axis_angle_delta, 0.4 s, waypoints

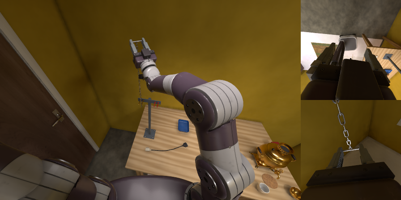R 601 73 1681, 80 38 47, -42 91 0, 49. L 128 499 1246, 0 0 -100, 96 -28 0, 94. Base. Camera 27 9 1863, 72 0 -70, 1 -100 0

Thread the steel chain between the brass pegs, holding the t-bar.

right position: 0.1 0.2 -9.3; rotation: 0.01 0.44 -0.90 5.0; gripper: 3.8
left position: 0.0 0.0 0.0
base: 0.0 0.0 0.0
